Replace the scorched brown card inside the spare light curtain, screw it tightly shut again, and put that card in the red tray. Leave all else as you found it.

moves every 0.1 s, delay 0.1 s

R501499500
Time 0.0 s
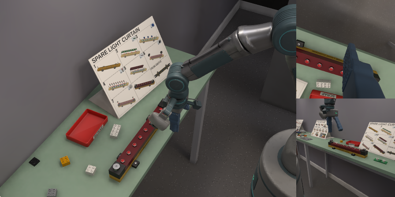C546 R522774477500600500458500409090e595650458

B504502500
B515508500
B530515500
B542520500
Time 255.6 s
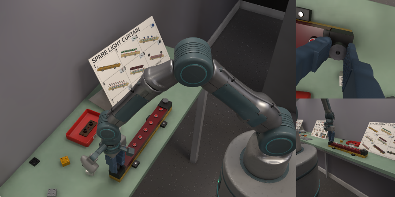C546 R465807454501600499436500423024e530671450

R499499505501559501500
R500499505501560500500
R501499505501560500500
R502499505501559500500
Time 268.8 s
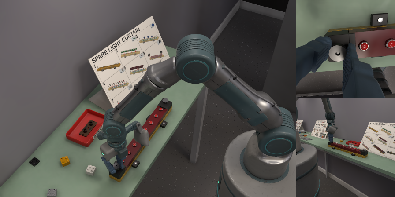C546 R470807458500600501584500555024e532669452

R502498494499559501500
R500498494499559501500
R499498494500558501500
R498498495500558501500
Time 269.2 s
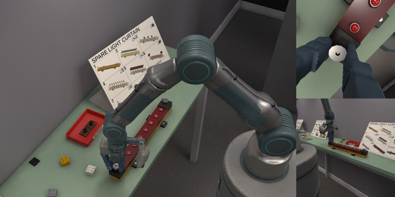C546 R470807455501600501596500473024e532669451

R497498495500558502500
R496498496500558502500
R496498498500558502500
R495498499500558501500
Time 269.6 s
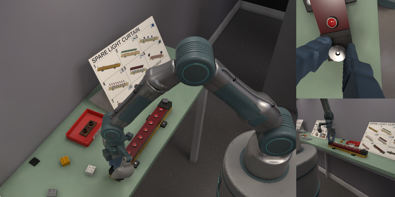C546 R468807453501600500544500410024e531670450

R495498500500559501500
R495498502501559501500
R496498503501558501500
R496498504501558501500
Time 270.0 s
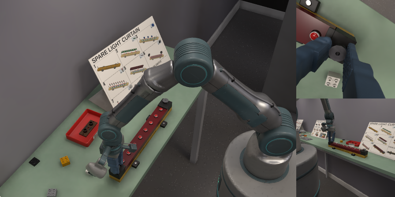C546 R466807453501600499452500412024e530671450

R497498505501558501500
R498498505501559501500
R500498506501559501500
R501498506501558500500
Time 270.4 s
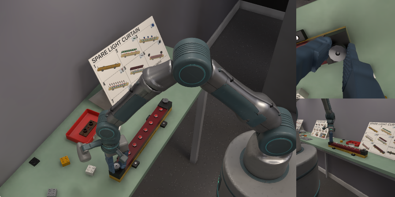C546 R464807455500600499406500467024e529672451

R502498506501558500500
R503498506501558500500
R505498505501559500500
R506498504501559500500
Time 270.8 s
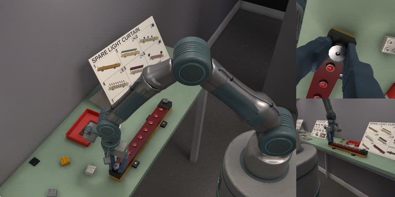C546 R464807457500600499413500548024e529672452

R506498503501555500500
R505498502501535499500
hold
hold
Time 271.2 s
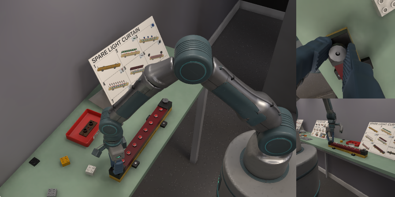C546 R466807459499600500466500594024e530671453

R501498500500500500500
hold
R501498500500500500512
hold
hold
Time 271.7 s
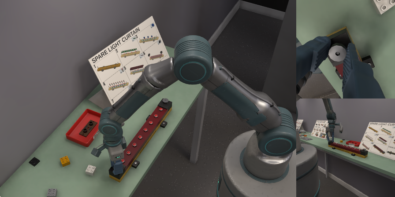C546 R466807459500600500468500595033e530671453

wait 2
R501498501
R500498502500496500500
R498498501500476500500
R496499499500455500500
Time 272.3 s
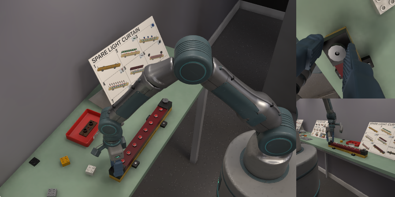C546 R466807459500600500463500593036e530671453

R495499496500444500500
R496499494500442500500
R498498493500441500500
R499498493499441500500
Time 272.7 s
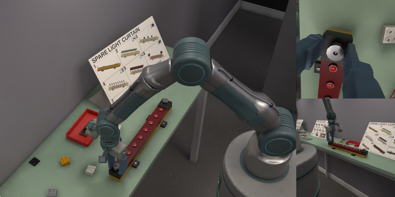C546 R463807457500600501408500538036e529672451

R501498493499442500500
R503499493500442500500
R504499493500442500500
R506499494500442500500
